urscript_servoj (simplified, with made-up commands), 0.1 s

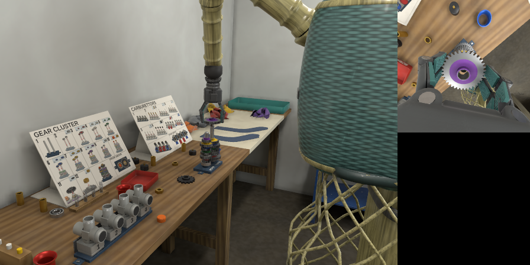R joints 129 -10 -33 124 70 -33 -11, 559 -417 232, 0 0 -100, -95 -31 0, 81. Torso joints 830. Base. Camera 247 1049 601, 24 -93 -28, -97 -25 2
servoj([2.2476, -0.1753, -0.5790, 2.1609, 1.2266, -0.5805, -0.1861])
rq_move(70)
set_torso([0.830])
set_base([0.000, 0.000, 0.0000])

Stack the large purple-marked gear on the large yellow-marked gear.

servoj([2.2405, -0.1650, -0.5643, 2.1625, 1.2412, -0.5648, -0.1983])
rq_move(92)
